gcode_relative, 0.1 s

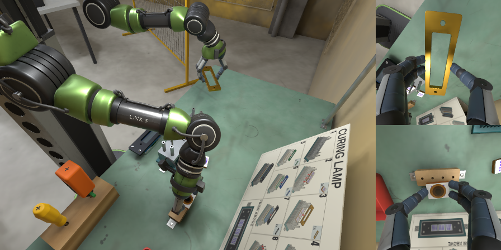R 500 -258 72, 1 1 -100, 30 95 2, 39, tips 0 -28 145, 12 27 146, -12 27 147. L 498 222 162, -2 -1 -100, 93 36 -2, 44, tips 0 31 145, 12 -31 147, -12 -31 147. Base. Camera 542 -471 622, -13 66 -74, 98 20 1

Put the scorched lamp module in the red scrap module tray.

T1 G91 G1 X-3.4 Y-16.0 Z6.1 A0.0 B0.0 C-2.3 S23.9
T2 G91 G1 X-0.2 Y0.3 Z0.0 A0.0 B0.0 C0.0 S29.6
